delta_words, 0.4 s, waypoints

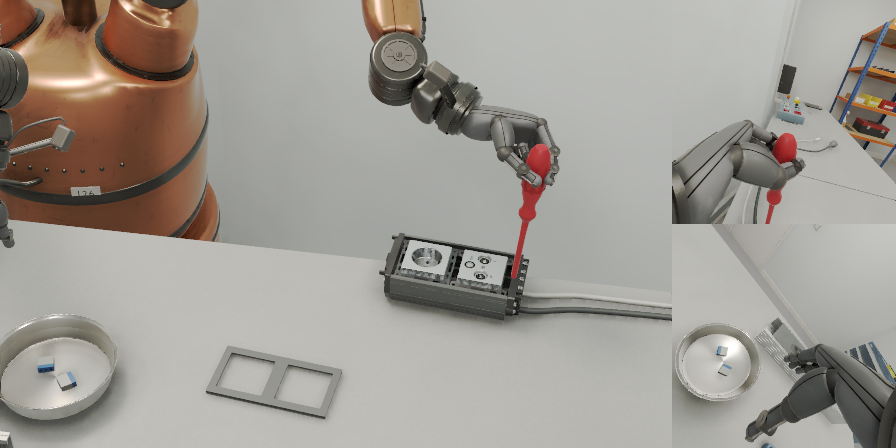R -385 845 929, 0 100 0, -16 0 -99, 81, tips 13 -10 103, 18 89 104, 3 90 105, -11 90 102. L 234 764 993, 30 42 -85, -95 5 -31, 0, tips 21 -30 103, 16 -47 104, 5 -38 52, -9 -36 47. Camera 987, 0 64 77, 100 0 0

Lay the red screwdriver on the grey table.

R up 1 away 1 L right 6 down 4 away 6 tipaway 0 close 1t501485494i500511496m500501501r500500500
